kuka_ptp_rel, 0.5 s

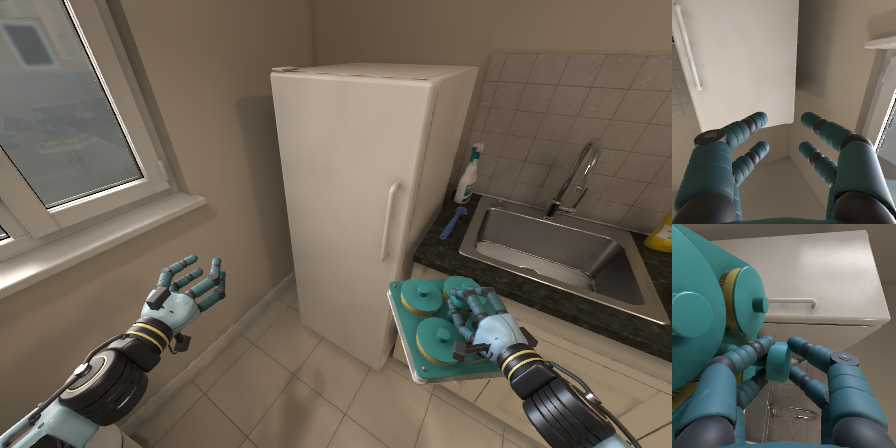R joints -29 44 3 138 -11 -27 50, 491 -258 692, 98 16 -14, 14 3 99, 11, tips 19 -16 131, 19 11 130, -19 11 129, -19 -18 131. L joints -22 54 0 136 -24 -27 -18, 517 259 744, 98 -17 -1, 17 98 0, 34, tips 19 25 131, 19 -25 131, -19 -25 131, -19 25 131. Torso joints 793. Base. Head 0 34. Camera 143 -1 1111, 82 0 -57, 0 -100 0

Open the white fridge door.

R: PTP_REL {A1 -0.15, A2 -0.03, A3 0.11, A4 0.08, A5 -0.03, A6 0.04, A7 0.01}
R: GRIP(0.1)
L: PTP_REL {A1 -0.14, A2 -0.02, A3 0.10, A4 0.11, A5 -0.04, A6 -0.01, A7 0.00}
SET_base({forward 9.2, left 10.2, turn_left -1.19})
